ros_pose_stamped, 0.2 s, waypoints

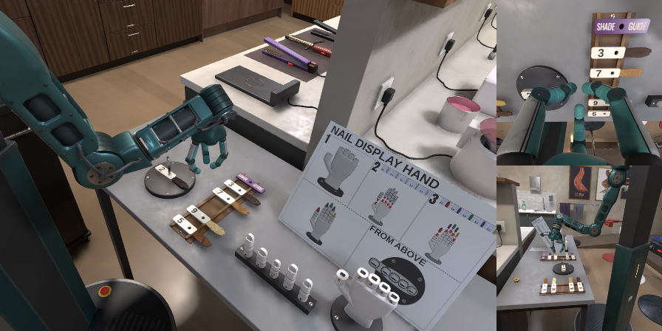R 314 299 101, 0 0 -100, 47 -88 0, 26, tips 0 -14 153, 12 7 152, -32 18 152. Base. Camera 495 -368 701, -8 75 -66, 98 17 8
pose: {position: {x: 0.3144, y: 0.2992, z: 0.1015}, orientation: {x: -0.971, y: -0.240, z: 0.001, w: 0.000}}
gripper: {position: 0.0262}
thumb: {thumb_x: 0.0000, thumb_y: -0.0138, thumb_z: 0.1526}
index: {index_x: 0.0122, index_y: 0.0070, index_z: 0.1525}
middle: {middle_x: -0.0315, middle_y: 0.0182, middle_z: 0.1524}
base: {forward: 0.0000, left: 0.0000, turn_left: 0.000}

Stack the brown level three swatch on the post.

pose: {position: {x: 0.3640, y: 0.3106, z: 0.1017}, orientation: {x: -0.970, y: -0.244, z: 0.000, w: 0.001}}
gripper: {position: 0.0261}
thumb: {thumb_x: 0.0000, thumb_y: -0.0133, thumb_z: 0.1523}
index: {index_x: 0.0118, index_y: 0.0063, index_z: 0.1518}
middle: {middle_x: -0.0315, middle_y: 0.0181, middle_z: 0.1524}
